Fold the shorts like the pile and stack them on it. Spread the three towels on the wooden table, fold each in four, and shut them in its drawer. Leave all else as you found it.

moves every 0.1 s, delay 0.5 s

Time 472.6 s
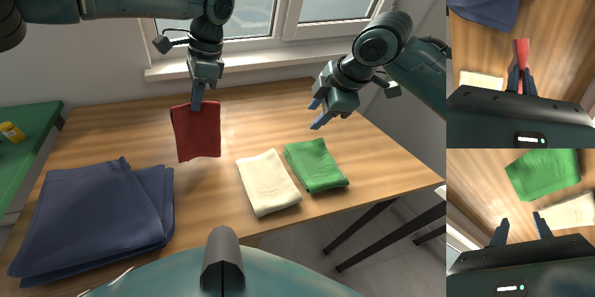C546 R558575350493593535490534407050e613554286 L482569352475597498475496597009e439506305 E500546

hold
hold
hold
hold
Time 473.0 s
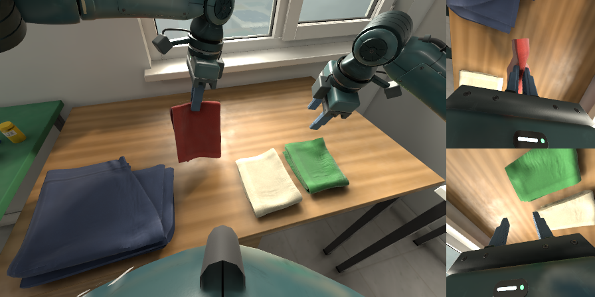C546 R558575350493593535490534407050e613554286 L482569352475597498475496597009e439506305 E500546

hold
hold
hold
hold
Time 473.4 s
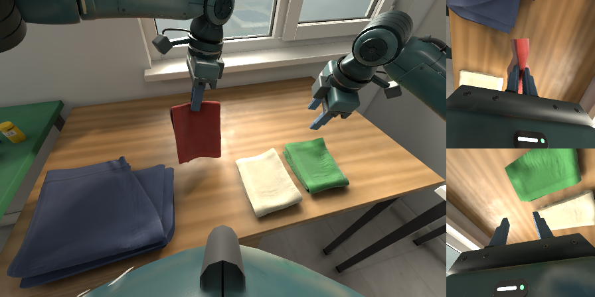C546 R558575350493593535490534407050e613554286 L482569352475597498475496597009e439506305 E500546

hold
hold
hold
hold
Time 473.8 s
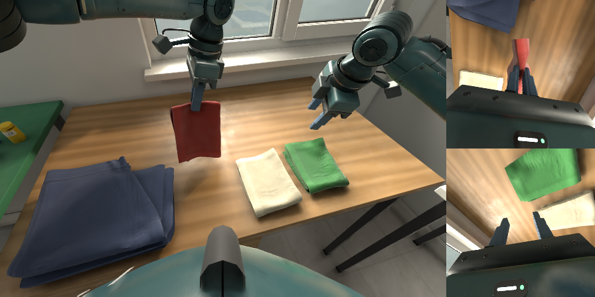C546 R558575350493593535490534407050e613554286 L482569352475597498475496597009e439506305 E500546

L501505500502500501500
L501510500503500501500
L502514499503500501500
L502515498504500501500
L503514494504500501500
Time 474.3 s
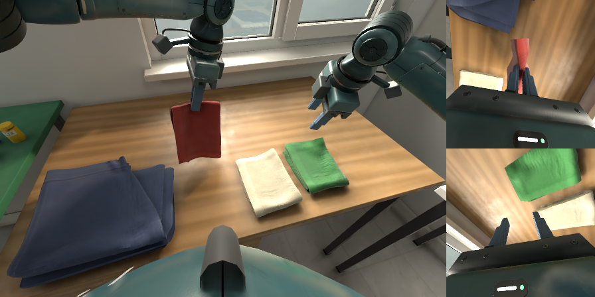C546 R558575350493593535490534407050e613554286 L482569352475597498475496597009e439506305 E500546

L503513490505500501500e499495497
L505512485506500501500
L506510480507500502500
L506511479507500502500
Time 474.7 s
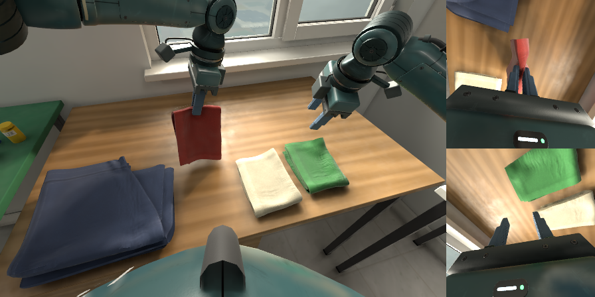C546 R558575350493593535490534407050e613554286 L482573352474597501476492597009e439507305 E500546

L506512479507500501500
L506512481507500501500
L505513482507500502500e509493497
L504514483507499502500e512493497
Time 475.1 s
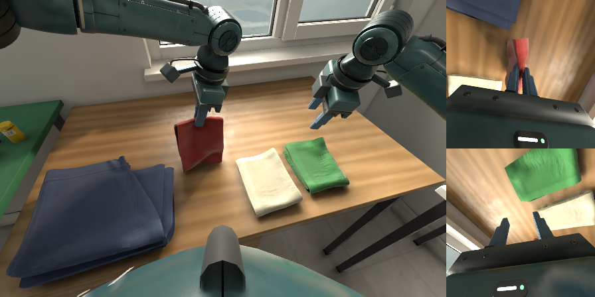C546 R558575350493593535490534407050e613554286 L484579347472596509476484596009e438505304 E500546

L504514484507500502500
L504515484507500502500
L504515484508500502500
L505514484508500502500
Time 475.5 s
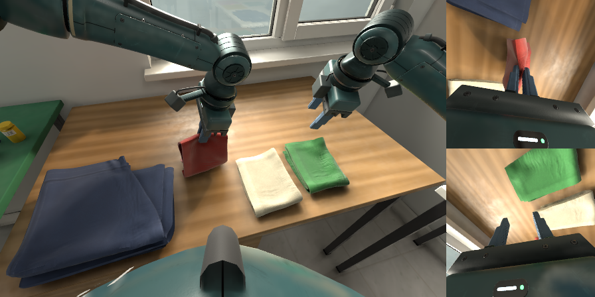C546 R558575350493593535490534407050e613554286 L487584338470593520477473593009e439502303 E500546

L504514485507500502500
L504514485507500502500
L504513485507500502500
L504513486507500502500e518508501
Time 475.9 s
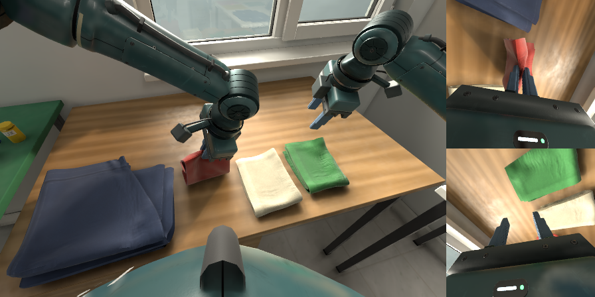C546 R558575350493593535490534407050e613554286 L488590331467590530477462590009e445500302 E500546

L503513486507500502500e513515505
L503512486507500502500e510520508
L503511487506500502500e510521508
L504512487506500501500e512522506
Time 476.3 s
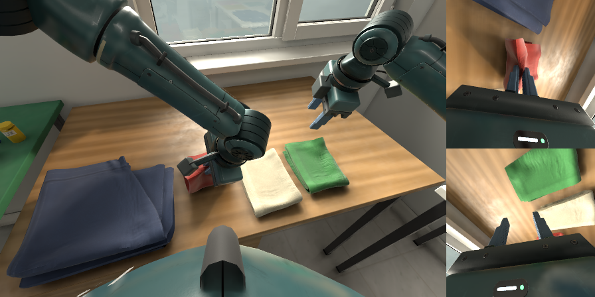C546 R558575350493593535490534407050e613554286 L490597324465585540479451585009e453501301 E500546

L503512487507500501500e511524506
L503511487507500502500e510527506
L503510488506500502500e511527504
L503510489506500502500e510526503
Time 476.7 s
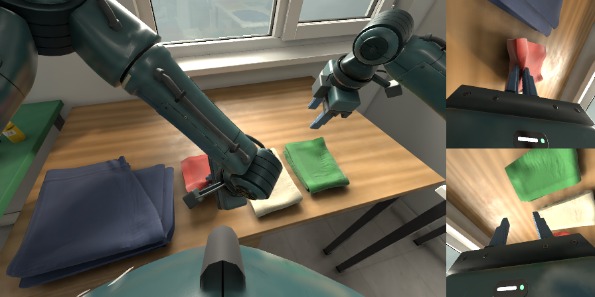C546 R558575350493593535490534407050e613554286 L491602318462579549480442579009e460507303 E500546

L503509490505500501500e510524501
L502506493503500501500e504515502
Le501506501
hold
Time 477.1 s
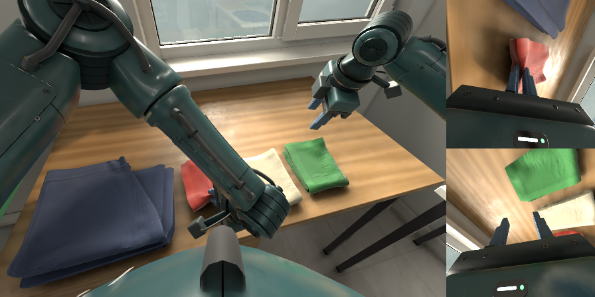C546 R558575350493593535490534407050e613554286 L493608312460572556482434573009e464518306 E500546

hold
L499496504500499499514
L498492507500499499529
L498493507
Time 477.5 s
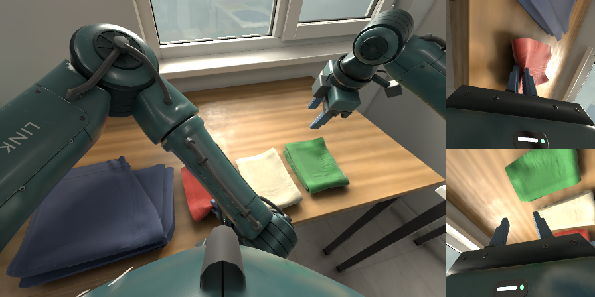C546 R558575350493593535490534407050e613554286 L494611308459567561483428568009e468527307 E500546

L499496504
L500498502
L500499501
hold
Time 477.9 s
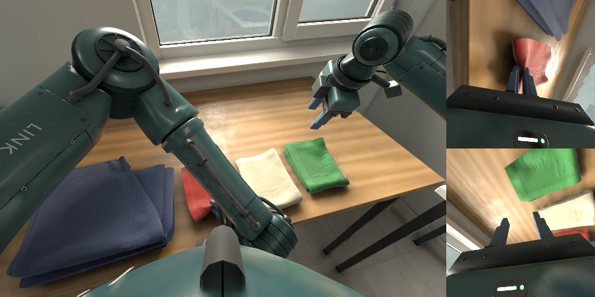C546 R558575350493593535490534407050e613554286 L494610309459568561483428568009e467527307 E500546

L500500499
L502499492
L504497485
L505495482
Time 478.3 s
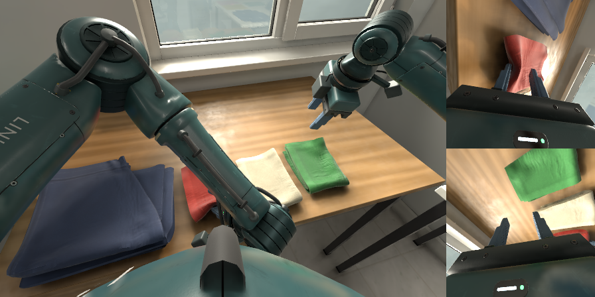C546 R558575350493593535490534407050e613554286 L494608311459568561482428568038e465525308 E500546

L504494483499500500500
L501492491494501497500
L500490500489503494504
L497485507487503493500
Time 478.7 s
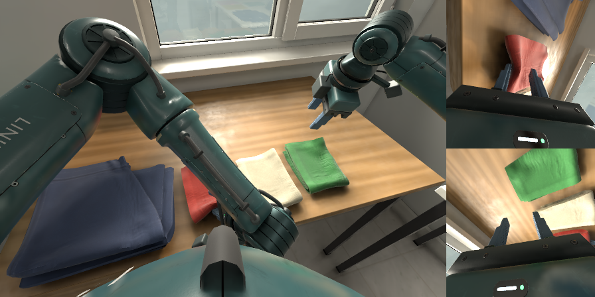C546 R558575350493593535490534407050e613554286 L494608309459568561482428567038e466525307 E500546

L495481509487503493500
L493478511488504492497
L492477513487504492500e450486498
L491479513487503493500e454489495
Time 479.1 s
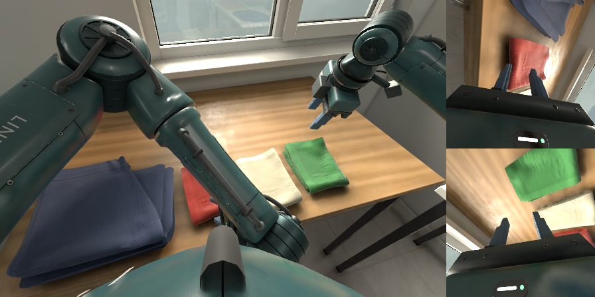C546 R558575350493593535490534407050e613554286 L495604303463575556481435574040e462523308 E500546

L491481512488503494503
L489483512491504495500
L485485512494505496500
L482487511495505497500
